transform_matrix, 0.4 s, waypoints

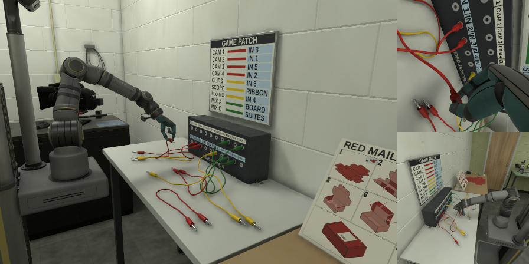R 483 21 135, -13 -52 -84, 99 -10 -9, 4, tips 13 28 104, 14 50 106, 6 38 53. Base. Camera -21 -1065 459, 50 83 -24, 86 -51 1
matrix: 0.037 0.991 -0.131 0.483 0.846 -0.101 -0.523 0.021 -0.531 -0.092 -0.842 0.135; gripper: 0.004; thumb: 0.013 0.028 0.104; index: 0.014 0.050 0.106; middle: 0.006 0.038 0.053
base: 0.000 0.000 0.000

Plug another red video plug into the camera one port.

matrix: -0.401 0.912 0.087 0.522 0.769 0.386 -0.509 0.059 -0.498 -0.137 -0.856 0.179; gripper: 0.000; thumb: 0.014 0.037 0.101; index: 0.015 0.040 0.102
base: 0.000 0.000 0.001
